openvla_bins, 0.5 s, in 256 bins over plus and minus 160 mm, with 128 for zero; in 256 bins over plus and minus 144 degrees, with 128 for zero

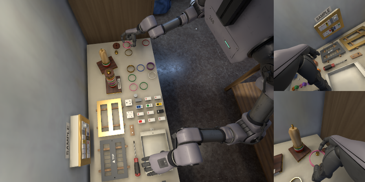R -63 -326 1088, -26 69 67, -78 -56 27, 32, tips 15 15 111, 24 79 113, 5 45 65, -12 42 58, -27 39 52. L 88 317 739, 0 36 93, 95 -28 11, 96, tips 15 12 123, 26 -105 124, 5 -106 125, -16 -106 122, -40 -102 103. Base. Camera 1062, 0 -36 -93

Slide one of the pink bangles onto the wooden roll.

52 143 72 127 125 120 45 128 129 128 128 127 128 128 128 126 128 128 127 128 129 127 128 128 128 128 128 128 255 128 128 128 128 128 128 128 128 128 128 128 128 128 128 128 128 128 128
